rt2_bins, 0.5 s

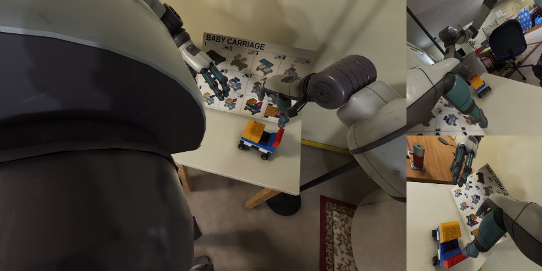R 479 311 951, 10 -2 -100, -2 100 -2, 68, tips 21 -2 153, 21 118 154, 9 54 92. L 318 474 940, 18 -36 -92, -41 82 -40, 119, tips 21 14 152, 30 -130 153, 6 -130 155. Base. Head 67 62. Camera 130 60 1444, 18 44 -88, 92 -38 0

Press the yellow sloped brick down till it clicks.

0 143 128 135 127 122 198 109 128 128 128 128 128 128 128 128 128 128 128 128 128 128 128 0 128 128 128 128 128 128 128 128 128 128 128 128 128 128
